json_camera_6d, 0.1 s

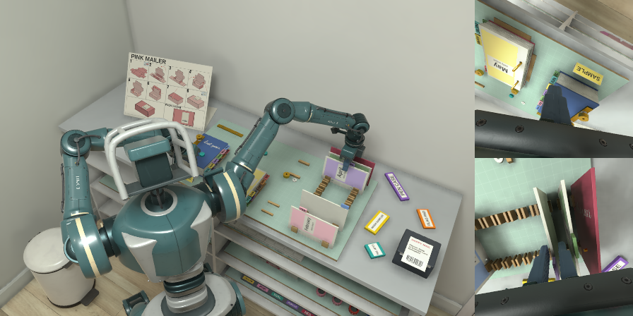R 422 32 1573, -2 72 69, 54 -58 62, 16. L -165 20 1552, 31 47 83, -90 -12 41, 0. Base. Camera 1233, 1 -72 -69
{"right": {"position": [0.422, 0.032, 1.573], "rotation": [-0.843, -0.383, 0.378, 0.538, -0.575, 0.616], "gripper": 0.016}, "left": {"position": [-0.165, 0.020, 1.552], "rotation": [-0.296, 0.875, -0.384, -0.902, -0.124, 0.413], "gripper": 0.000}, "base": [0.000, 0.000, 0.000]}

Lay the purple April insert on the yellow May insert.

{"right": {"position": [0.422, 0.032, 1.573], "rotation": [-0.843, -0.382, 0.379, 0.538, -0.575, 0.616], "gripper": 0.000}, "left": {"position": [-0.165, 0.020, 1.552], "rotation": [-0.296, 0.875, -0.384, -0.902, -0.124, 0.414], "gripper": 0.000}, "base": [0.000, 0.000, 0.000]}
